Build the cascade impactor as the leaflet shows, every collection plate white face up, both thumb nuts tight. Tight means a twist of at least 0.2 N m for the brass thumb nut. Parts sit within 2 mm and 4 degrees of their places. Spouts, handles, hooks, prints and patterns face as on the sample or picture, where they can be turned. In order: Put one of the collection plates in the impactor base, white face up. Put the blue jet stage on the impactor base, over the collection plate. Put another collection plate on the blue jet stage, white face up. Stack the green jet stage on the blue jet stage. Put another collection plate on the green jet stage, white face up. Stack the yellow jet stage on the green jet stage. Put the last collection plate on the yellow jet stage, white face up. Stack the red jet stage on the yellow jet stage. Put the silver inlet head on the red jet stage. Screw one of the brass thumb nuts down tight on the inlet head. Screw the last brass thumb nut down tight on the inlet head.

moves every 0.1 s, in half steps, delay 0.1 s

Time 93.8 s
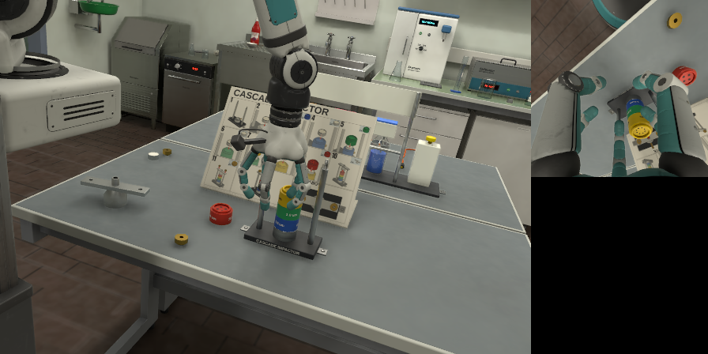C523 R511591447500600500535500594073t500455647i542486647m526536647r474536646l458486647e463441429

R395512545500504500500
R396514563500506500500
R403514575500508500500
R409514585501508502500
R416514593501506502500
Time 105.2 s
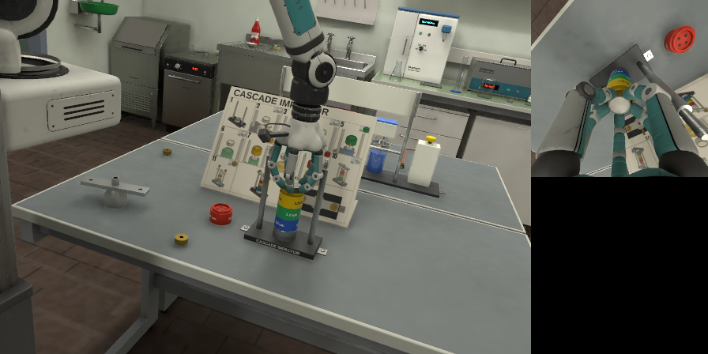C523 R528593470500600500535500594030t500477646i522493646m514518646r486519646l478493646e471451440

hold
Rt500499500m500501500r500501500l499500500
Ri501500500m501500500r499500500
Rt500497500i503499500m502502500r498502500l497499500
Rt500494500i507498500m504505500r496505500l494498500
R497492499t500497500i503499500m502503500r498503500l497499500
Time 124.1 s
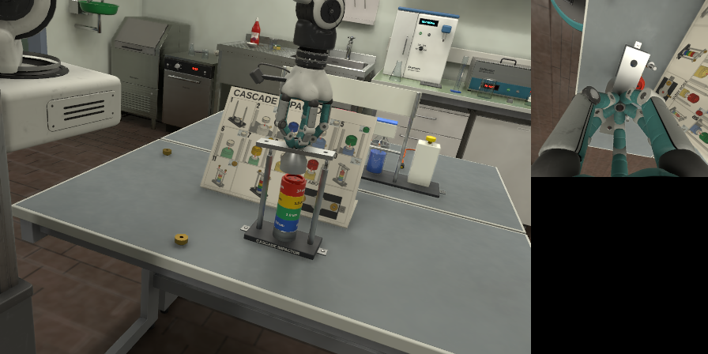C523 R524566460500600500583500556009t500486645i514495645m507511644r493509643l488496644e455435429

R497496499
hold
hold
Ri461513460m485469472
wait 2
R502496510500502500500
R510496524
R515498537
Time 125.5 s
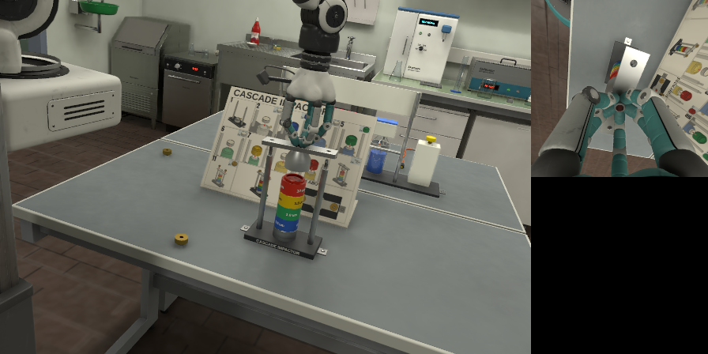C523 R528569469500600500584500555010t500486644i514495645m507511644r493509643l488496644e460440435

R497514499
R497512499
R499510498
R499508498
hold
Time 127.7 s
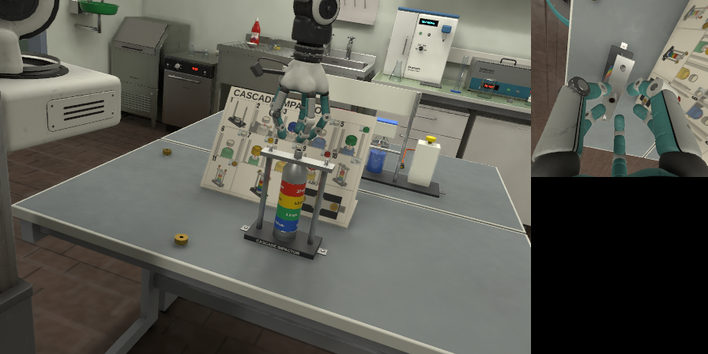C523 R521564477500600500580500560055t500463646i534489647m521528646r479528646l466489647e452436437

R414506583501470502500m502503500
R411514585501468502500
R411522585500466500500
R412526582502464499500
R414530581503462501500
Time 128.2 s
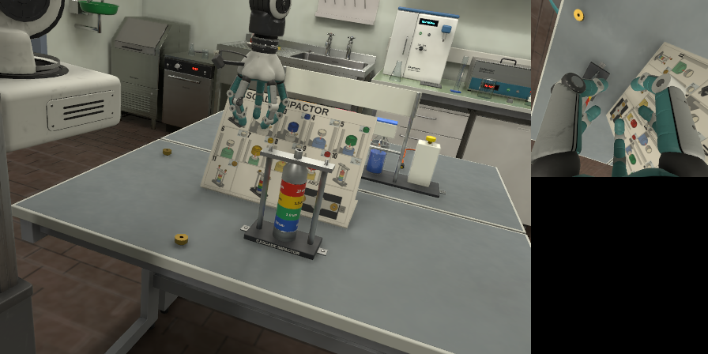C523 R498568500500600499559500581065t500459646i539487646m524533646r476533646l462488647e445437447

R414534581501462502500
R416538581501462502500
R418540582503460501500
R421542583503460501500
R423546584501460502500
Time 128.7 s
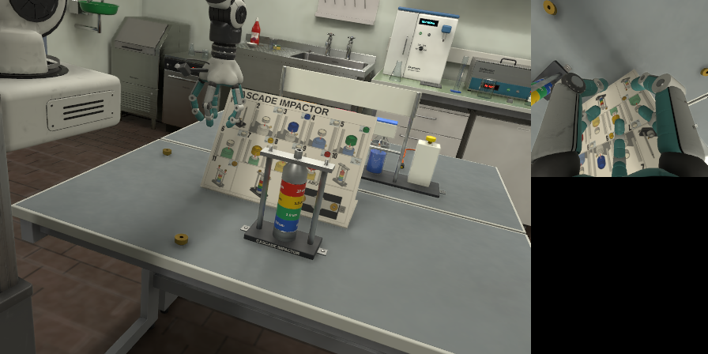C523 R475578523500600500526500596065t500459646i539487646m524533646r476533646l462488647e439444462

R429548586500460500500
R433550587502462499500
R436552590503462501500
R441554590503464501500
R446556592503464501500
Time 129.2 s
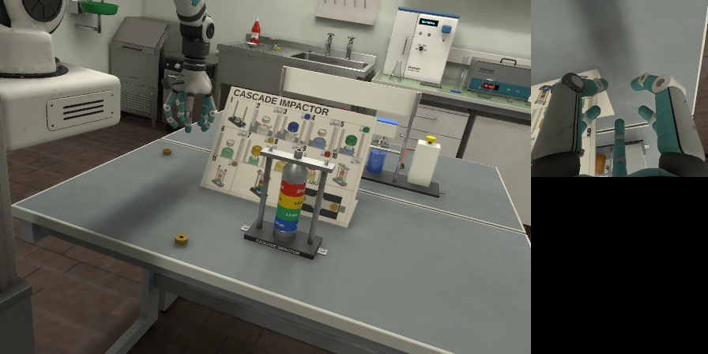C523 R456592547500600499490501600065t500459646i539487646m524533646r476533646l462488647e433459480

R449556593503466501500
R450556593503470501500
R453556589502472499500
R459552583502476499500
R467542569503482501500
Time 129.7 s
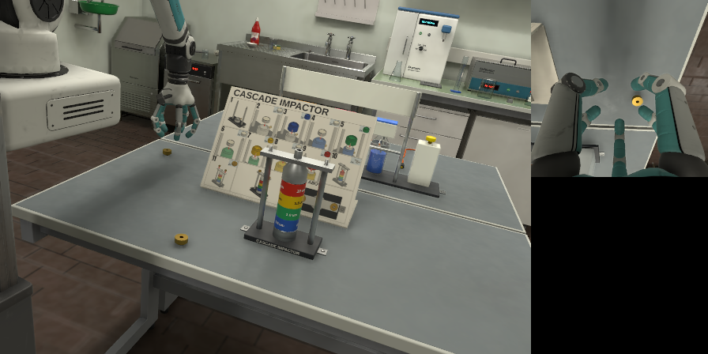C523 R442608572500600499462501593065t500459646i539487646m524533646r476533646l462488647e427485494

R476532553503486501500
R485520534
R493510520502496499500
R498502507
R500500500
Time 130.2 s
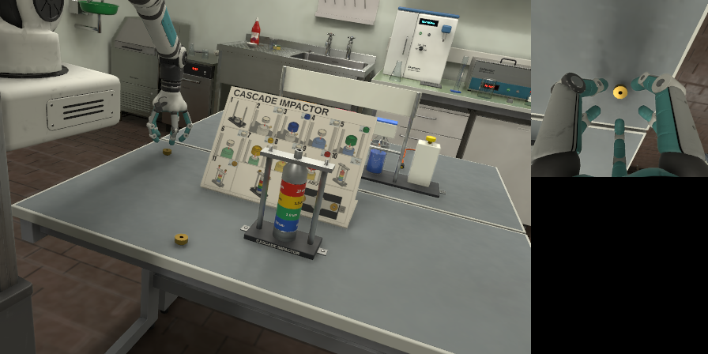C523 R437615583500600500454500589065t500459646i539487646m524533646r476533646l462488647e425498497

hold
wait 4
R503496497
hold
R503496497
hold
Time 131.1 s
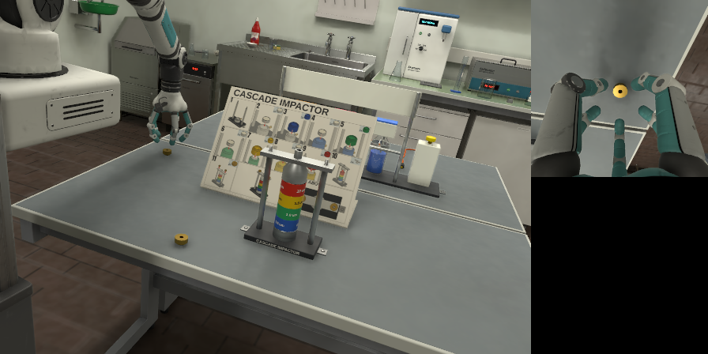C523 R438615583500600500454500589065t500459646i539487646m524533646r476533646l462488647e425498497

hold
R499514496t500502500i498501500m499498500r501499500l503501500
R499532496t500506500i494502500m497495500r503496500l506502500
R499542496t500509500i491503500m495493500r505493500l509503500
R499540496t500511500i489504500m493491500r506491500l511503500
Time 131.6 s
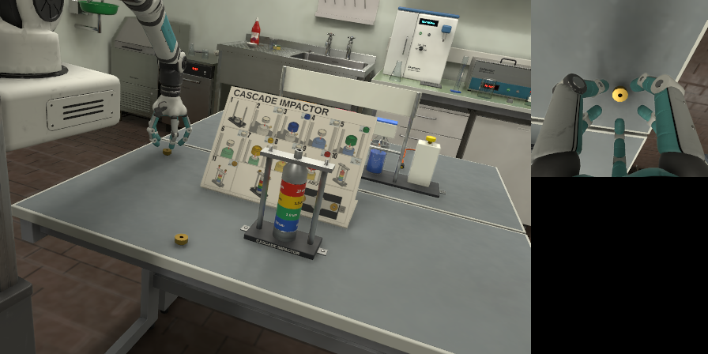C523 R437620583500600500454500589056t500465646i535489647m521529646r478530646l466489647e425503498

R499530496t500511500i489504500m493491500r506491500l511503500
R501518497t500512500i489504500m493491500r506491500l512504500
R501506497t500507500i490503500m494492500r507491500l505502500
Rt500505500i495502500m497496500r503496500l505502500
Rt500503500i496501500m497496500r503496500l504501500
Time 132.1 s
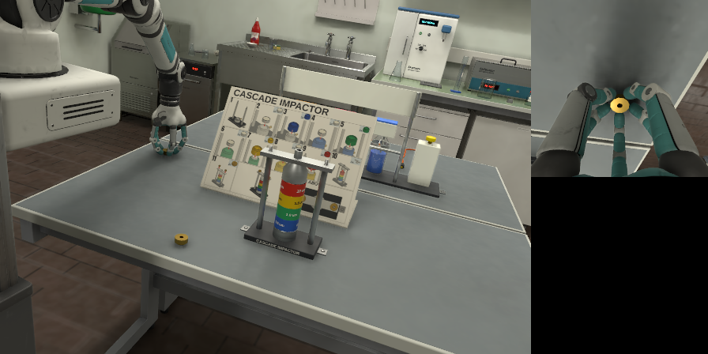C523 R437625583500600500454500589028t500478647i521493647m513518647r487518647l478493647e425507498

Rt500504498i495502497m497495497r503496497l506502497
Rt500509495i488504493m492489493r507490494l513504493
Rt500511494i485505491m490486491r509488492l516505491
Rm491488492r508489493l514505492
Rm491487492l515504492
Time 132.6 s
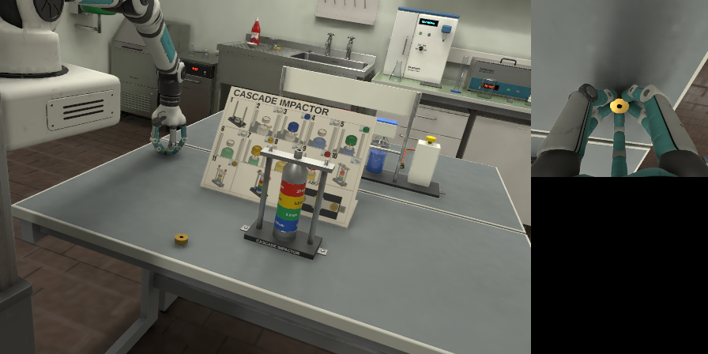C523 R437626583500600500454500589024t500481646i518494645m512516646r488516646l481494646e425507498

Rm490487491r509488492l516504491
Rt500510494i486505492
R501494497t500511494i485505491m489486490r510488491l517505490
R501482497i484505491
R502466495501498502500t500512493i483505490m488485489r511486490l518506489
R506444489501494502500t500513493m488484489l519506489
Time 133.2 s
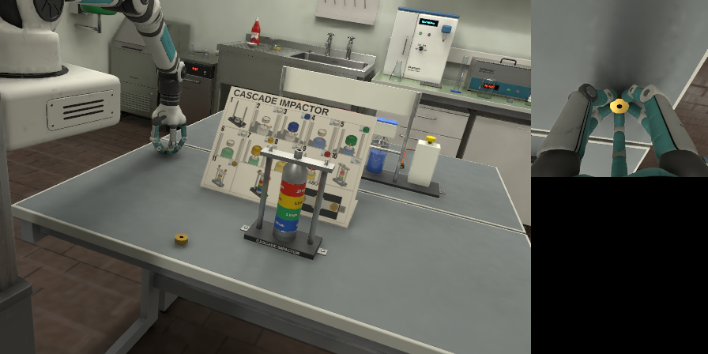C523 R437623583500600500454500589023t500481645i518494645m512516646r488516645l481494646e425504498

R513430478500488500500t500514492i481506489m487483487r512485489l521506487
R525424454500482500500t500516491i479507487m485481485r514482487l523506485
R537426430500476500500t500517490i478507486m484481484r514482486l524507484
R547432413500472500500
R553438406498468501500
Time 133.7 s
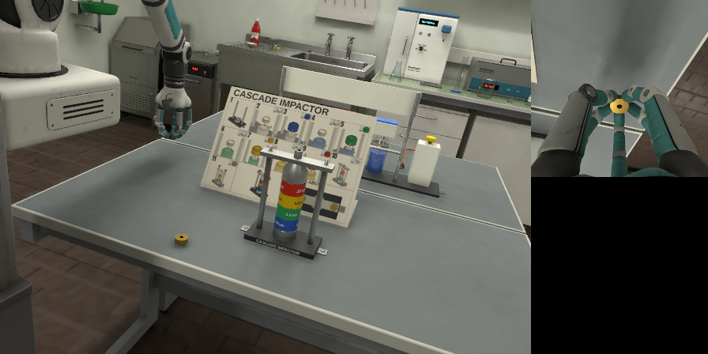C523 R443606572500600501440499580023t500481645i518494645m512516645r488516645l481494646e429477491

R554442403498464501500
R556444403499462498500
R560446401499462498500
R561446403498460501500
R563448404498458501500
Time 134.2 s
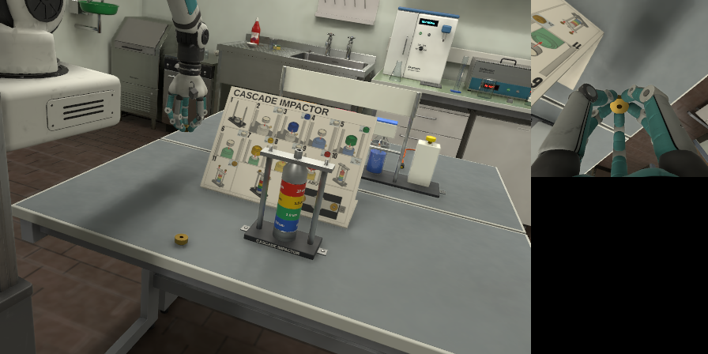C523 R458591546500600501417499556023t500481645i518494645m512516645r488516645l481494646e436455475

R566450405498458501500r515482486l525506484
R568452405499458498500
R570454406499458498500
R571454408498458501500
R571456408498458501500
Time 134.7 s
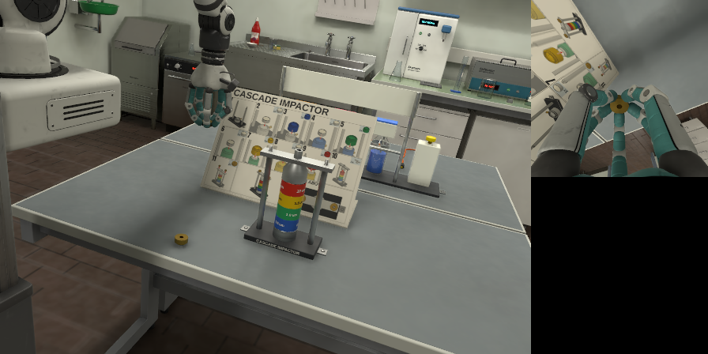C523 R476578521500600501402500520023t500481645i518494645m512516645r488516645l481494646e441442458

R573458407500460500500
R572460405499462498500
R575464406499462498500
R575468406500464500500
R574472409498468501500
